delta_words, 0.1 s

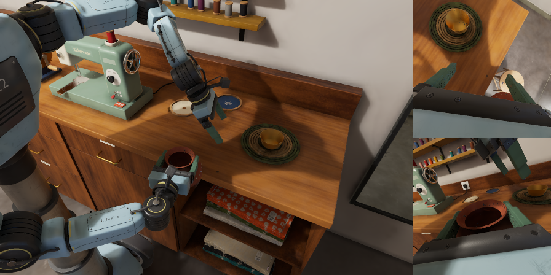R -79 617 592, 22 5 97, 98 0 -22, 90. L 47 568 681, 49 87 -6, -14 2 -99, 110. Camera 742, 0 67 74, 100 0 0

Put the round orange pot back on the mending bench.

R up 1 tipaway 0 close 10 L left 47 up 19 near 27 tipaway 1 cw 2 tipleft 3
